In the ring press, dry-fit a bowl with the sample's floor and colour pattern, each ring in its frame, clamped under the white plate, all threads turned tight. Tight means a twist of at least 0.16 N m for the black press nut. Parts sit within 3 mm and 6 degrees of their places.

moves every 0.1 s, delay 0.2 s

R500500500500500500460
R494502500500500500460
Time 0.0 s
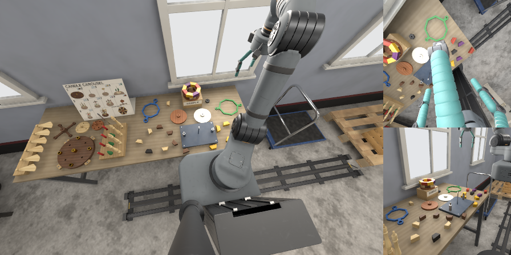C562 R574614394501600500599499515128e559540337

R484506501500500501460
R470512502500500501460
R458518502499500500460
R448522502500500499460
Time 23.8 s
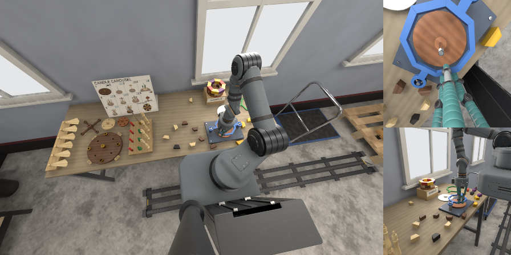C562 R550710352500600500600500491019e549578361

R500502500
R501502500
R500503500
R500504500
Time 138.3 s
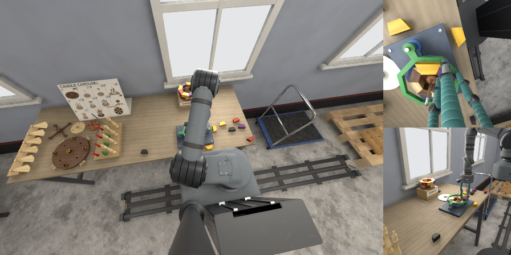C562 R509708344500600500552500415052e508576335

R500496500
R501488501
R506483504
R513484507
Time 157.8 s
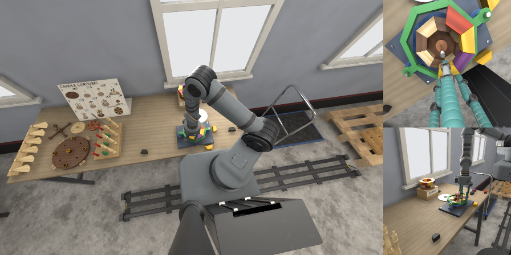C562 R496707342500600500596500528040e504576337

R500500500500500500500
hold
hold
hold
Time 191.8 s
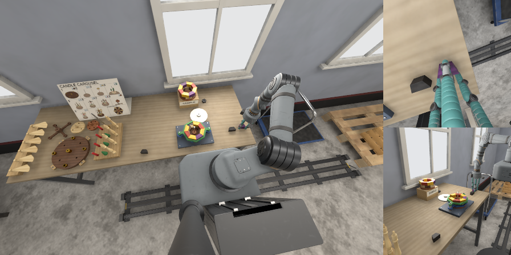C562 R599722373499600500587501549041e593594351

R500498500
R499491500500501500500
R497482500500503500500
R492477500500506500500
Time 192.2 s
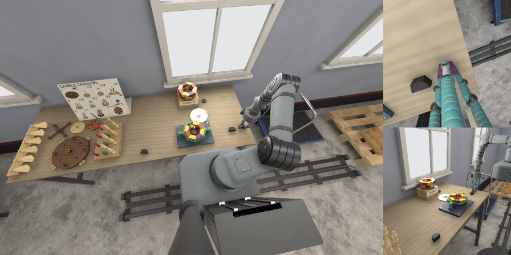C562 R599722373500600500587500549040e593594351

R486476499499510500500
R479477500499515500500
R471477500500519500500
R461478500500525500500e471479499
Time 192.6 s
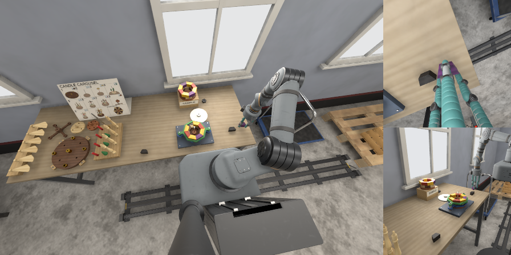C562 R596713373500600500592500540040e590585350

R453478499499532500500e465479498
R448480499499538500500
R446483499500541500500
R446486500500543501500
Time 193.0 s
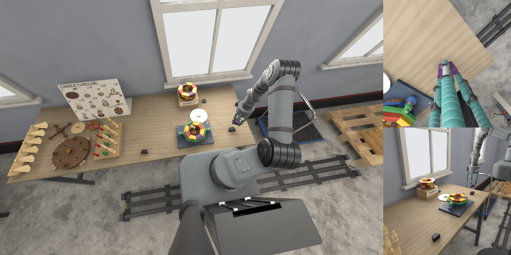C562 R582705373500600501599500511040e577576349

R447488499500544501500
R447490499500544500500
R447492499499544500500
R446493500500544501500e464497495
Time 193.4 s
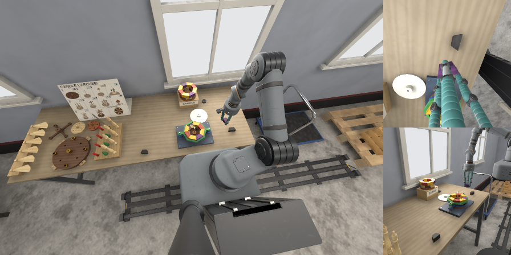C562 R556697373500600501583500444040e560570349

R445494500500544501500e465500494
R443495499500543500500e461502496
R440497499500543500500e460503497
R440501499500539500500
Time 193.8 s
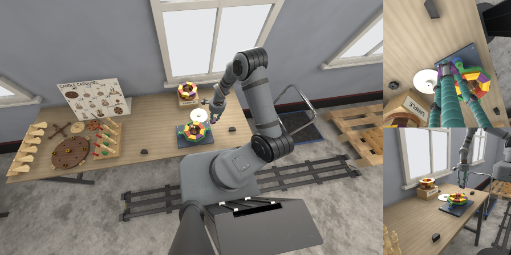C562 R532693372500600500531500405040e543567348

R443503499500535500500
R450506499500528500500
R458508500501520501500
R472511500501512501500
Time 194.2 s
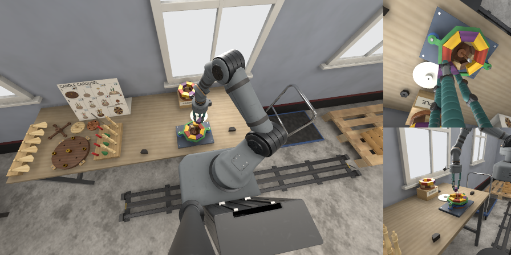C562 R506693372501600500473500404040e525569347

R484511500500506501500
R494507500500503501500
hold
R500500500
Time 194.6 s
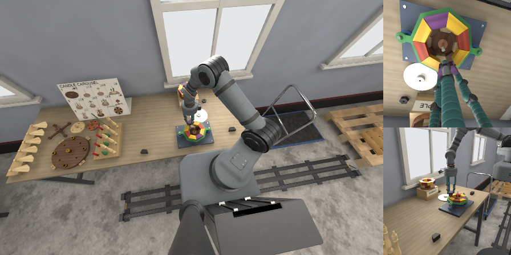C562 R493697372501600500453500412040e515575348

hold
hold
R500501502
R499503502
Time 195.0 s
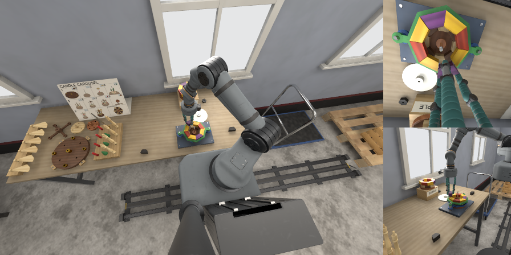C562 R492698372500600500452500412040e515575348

R499504502
R499505501
R501505499
R502505498
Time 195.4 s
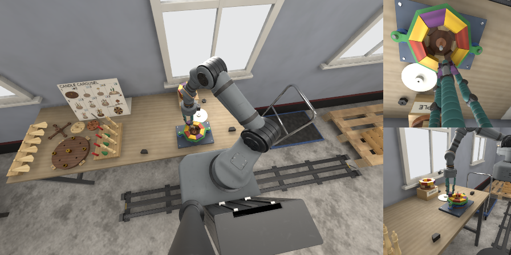C562 R492699373500600500452500412040e514576349

R502504497
R501504498
R501505499
R500505500
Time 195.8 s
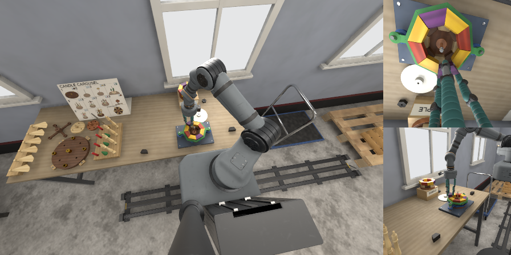C562 R492701372500600500452500412040e514578349

R500504500
R500503500
R500504500
R500504500
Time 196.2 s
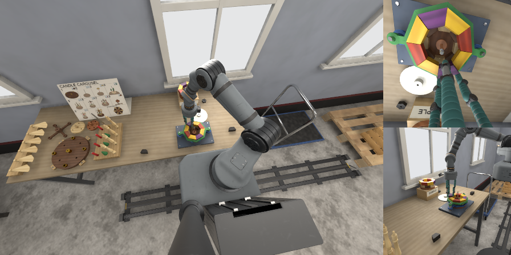C562 R493703372500600500452500412040e514579350

R500505501
R499505501
R499505500
R500504500
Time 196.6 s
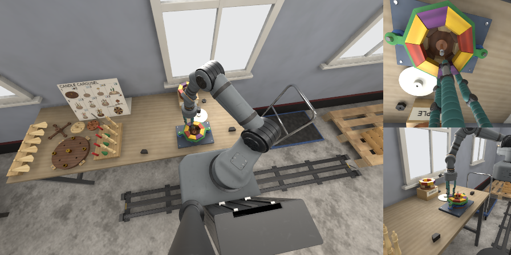C562 R493705372500600500452500412040e513581350

hold
hold
R500501500500500500510
R500501500500500500509
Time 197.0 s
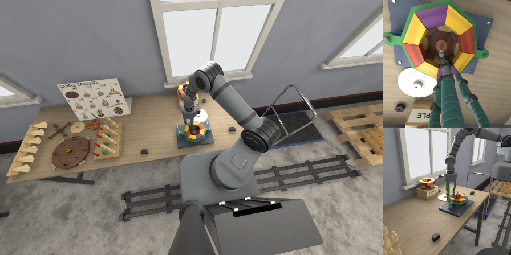C562 R492707372500600500452500412040e513582351

hold
hold
R500498500
R500490501
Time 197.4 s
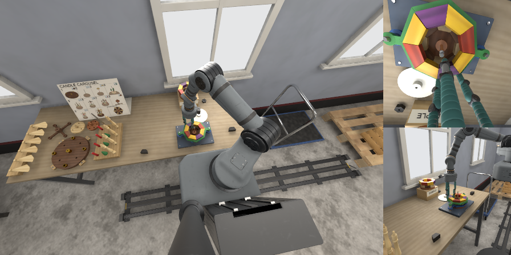C562 R492707372500600500452500412050e513582351

R502483503500501500500
R507482510500504500500
R513486519500507500500
R519495529500512500500
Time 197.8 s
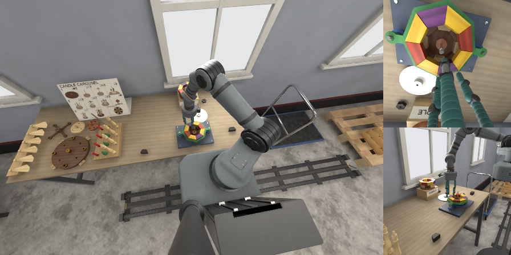C562 R493703373500600500452500412049e514579350

R523504536500517500500
R526513540500520500500
R526519541500521500500
R524524536500519500500e517532522
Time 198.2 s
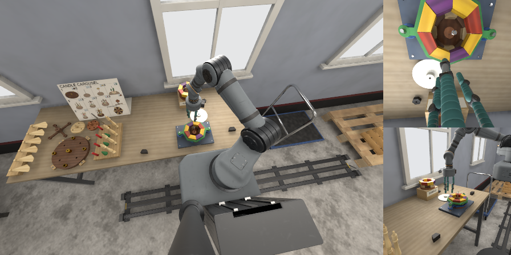C562 R501700384500600500437500422049e521579356

R519527529501515499500e511532517
R513524518501509499500
R505519509501504500500
R501510503
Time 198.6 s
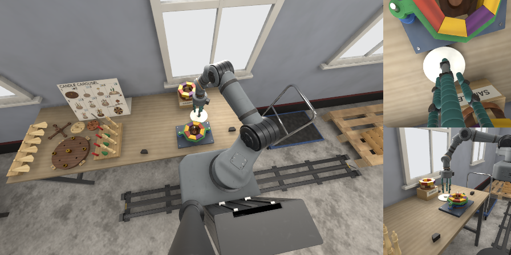C562 R511710400500600499418500443049e528591366

R500503501
R500500500
hold
hold
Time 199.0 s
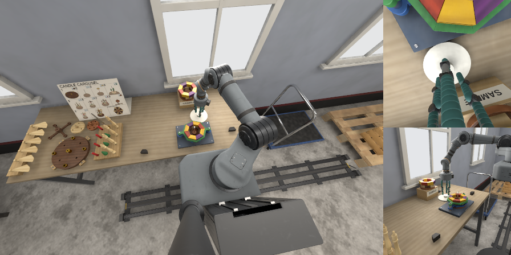C562 R513715402500600499416500446049e528596368

hold
hold
R500500499
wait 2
R499502500
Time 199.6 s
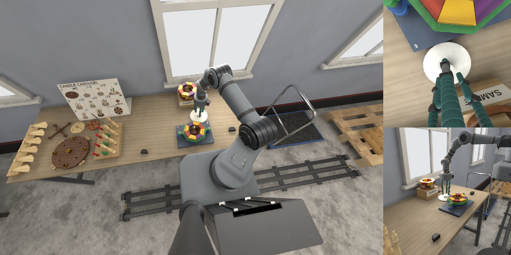C562 R513715402500600500416500446049e528596368

R498509501
R497516502
R497517502
R499514501
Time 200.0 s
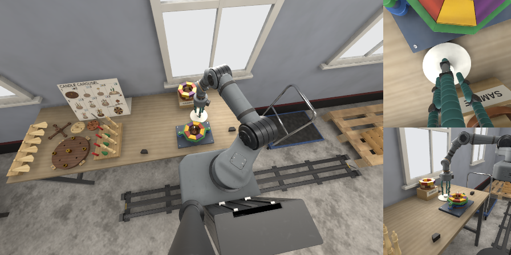C562 R512717402500600500416500446049e528598368

R500508500
hold
hold
R500500500500500500478
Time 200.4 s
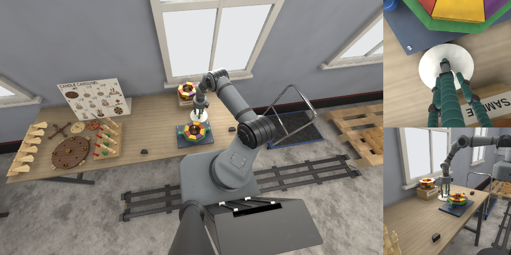C562 R512723402500600500416500446049e527603369

hold
hold
hold
hold
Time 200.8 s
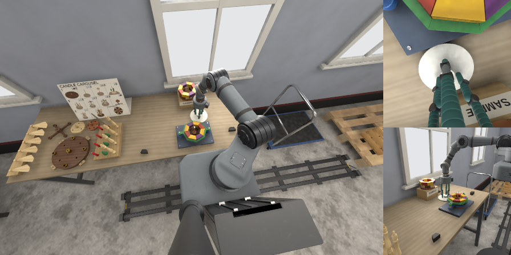C562 R512723402500600500416500446043e527603369

hold
hold
hold
hold
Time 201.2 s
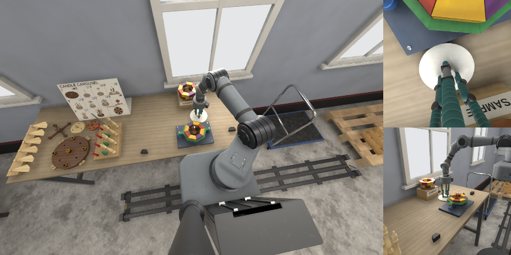C562 R512723402500600500416500446034e527603369

hold
R500490500
R500480500500499500500
R500469499500495500500
R500462497500491500500
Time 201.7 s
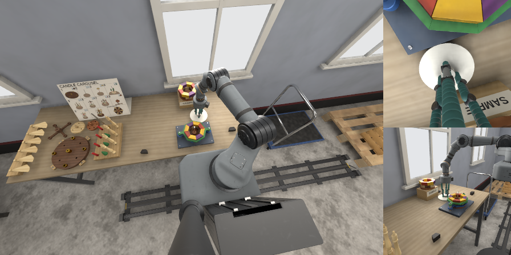C562 R512720402500600500416500445034e527601369

R498459493500486500500
R497461489499482500500
R496464484499479500500
R495467480499477500500
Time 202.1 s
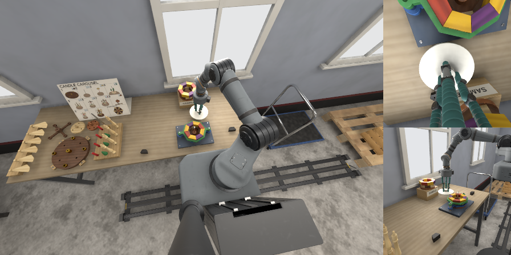C562 R511704400500600501427500432034e528588365

R495471475500475500500
R494474471500474500500
R492477466499473500500
R491481462499472499500e497479473
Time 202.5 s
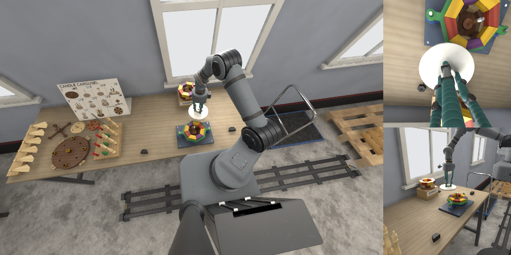C562 R509690391500600501455501410034e529574357

R490487458499472499500
R490492455499473500500
R491498457499477500500
R492504461499482500500
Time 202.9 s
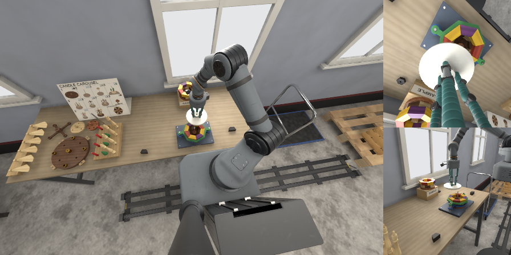C562 R505683374500600501496501400034e527564346

R494508472499489500500
R496510483499495500500
R498507492
hold
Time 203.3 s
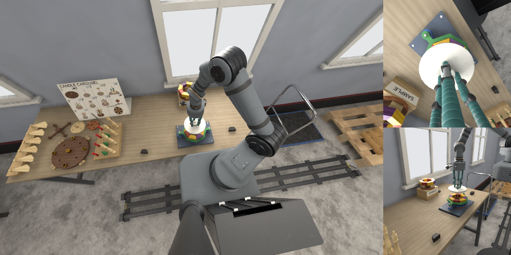C562 R501685359500600501520501402034e523561337

hold
hold
hold
R500501501
R500503501
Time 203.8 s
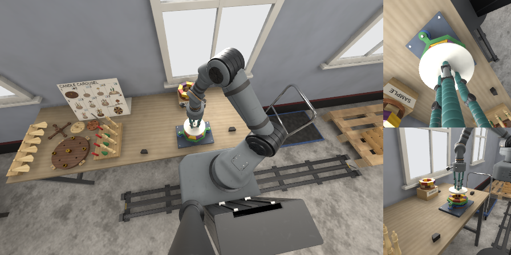C562 R501686358500600500520500402034e522562337

R500504500
R499504500
R499504500500500499500
R499504500500500497500
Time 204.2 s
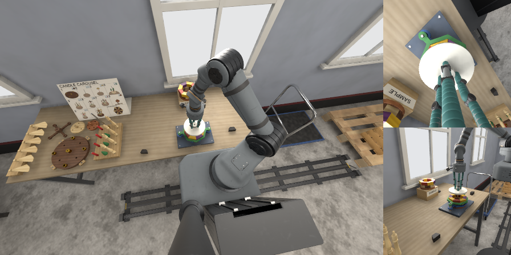C562 R501687358500600500520500402034e522563338

R499506499500500497500
R500500500500500501500
R501500500
hold
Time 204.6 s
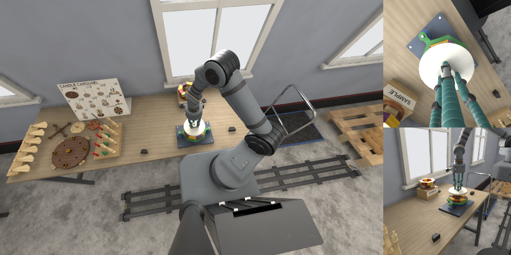C562 R500688358504600501520500402034e519564338

R501500499500500499500
R500500500
hold
hold
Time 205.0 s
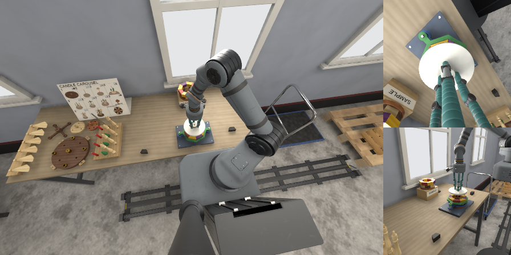C562 R501688358502600501520500402034e520563338

R500497500500500501500
R500494500499500502500
hold
R501498500500500501500
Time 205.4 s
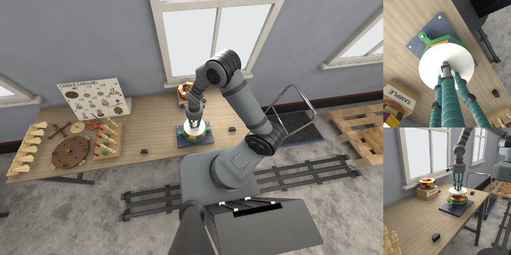C562 R501688358502600501520500402034e520563338

hold
hold
hold
R499500501
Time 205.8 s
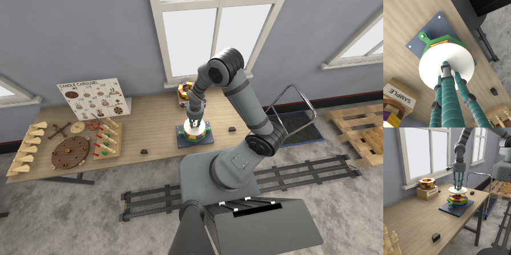C562 R501687358500600500520500402034e522562337

R499501501
R500502500
R500504500
R501504499501500501500
R501504499502500502500
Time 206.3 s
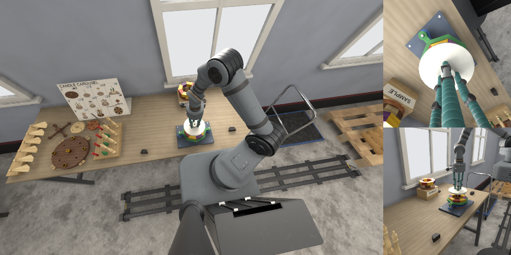C562 R501687358500600500520500402034e522562338

R501506498502500502500
R501508498502500501500
R500500500500500500500
hold
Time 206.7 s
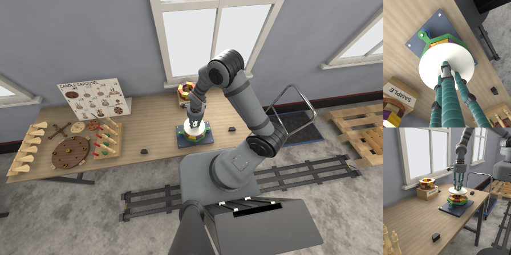C562 R500688359498600503520503402034e522563338

hold
hold
hold
hold
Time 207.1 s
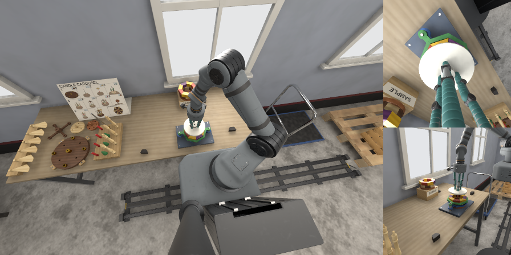C562 R501688358498600503520503402034e523562336

R501497499499500499500
R502494498497500498500
R501495499498500498500
hold
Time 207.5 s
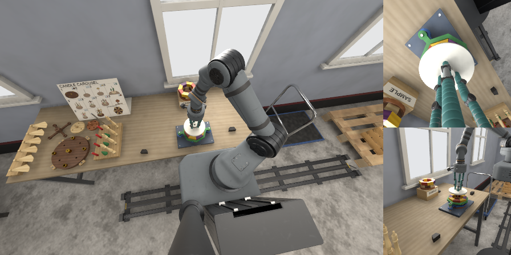C562 R501688358498600502520503402034e522562337

hold
hold
R500500500
R500501501
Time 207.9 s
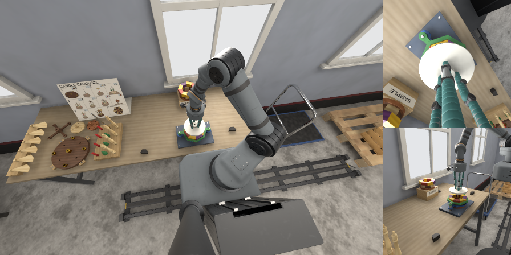C562 R501687357500600501520501402034e522562337

R500502501499500500500
R500503500
R500504500
R500504501499500501500
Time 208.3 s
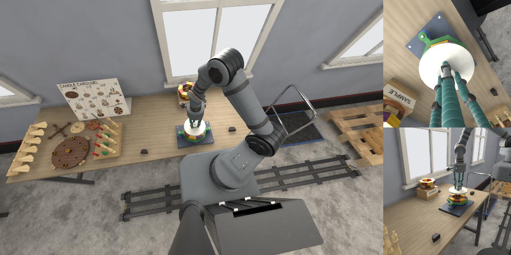C562 R501688358500600500520500402034e522562338

R500504501497500501500
R501504502497500501500
R501505502498500501500
R501505501
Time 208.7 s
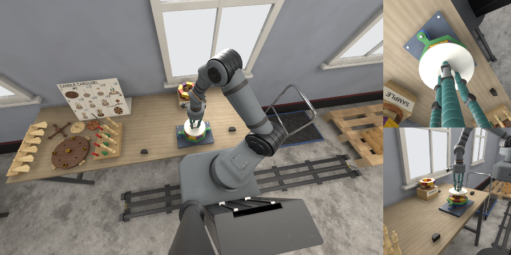C562 R501690358499600497520497402034e522564340

R501505501
R501504501
R501505501
R501505500501500499500
